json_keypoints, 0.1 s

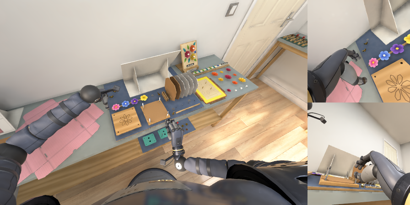R 408 -128 76, 95 23 -21, 26 -22 94, 12, tips 15 34 124, 23 60 125, 6 61 125, -10 41 61, -22 40 55. L 556 213 142, 0 0 -100, -96 -26 0, 67, tips 15 -6 124, 24 -87 125, 6 -88 125, -10 -40 66, -21 -39 60. Base. Head -8 53. Camera 123 -10 679, 59 -8 -80, -13 -99 0
{"right": {"points": [294.4, -155.9, 101.3, 404.3, -124.8, 61.3, 412.6, -131.8, 91.4], "thumb": [15.0, 33.6, 123.9], "index": [23.4, 60.2, 125.3], "middle": [6.4, 60.9, 125.1], "ring": [-10.3, 40.5, 61.1], "little": [-21.8, 40.3, 54.9]}, "left": {"points": [556.0, 213.2, 261.8, 514.4, 201.5, 141.7, 598.4, 224.3, 141.9], "thumb": [15.1, -5.8, 124.4], "index": [23.8, -87.5, 125.3], "middle": [5.8, -88.1, 125.3], "ring": [-9.7, -40.3, 66.3], "little": [-21.5, -39.2, 59.9]}, "base": [0.0, 0.0, 0.000], "head": [-0.134, 0.931]}

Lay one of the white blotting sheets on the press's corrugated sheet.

{"right": {"points": [309.5, -199.0, 111.3, 420.0, -161.9, 78.3, 428.5, -177.2, 105.8], "thumb": [15.0, 32.8, 123.9], "index": [23.3, 60.2, 125.3], "middle": [6.4, 61.0, 125.1], "ring": [-10.3, 40.5, 63.1], "little": [-21.8, 40.3, 57.9]}, "left": {"points": [556.5, 213.2, 261.7, 515.1, 201.6, 141.6, 598.7, 224.3, 141.9], "thumb": [15.1, -6.0, 124.4], "index": [24.0, -87.1, 125.3], "middle": [5.8, -87.9, 125.3], "ring": [-9.8, -40.6, 66.4], "little": [-21.3, -39.6, 60.7]}, "head": [-0.131, 0.931]}
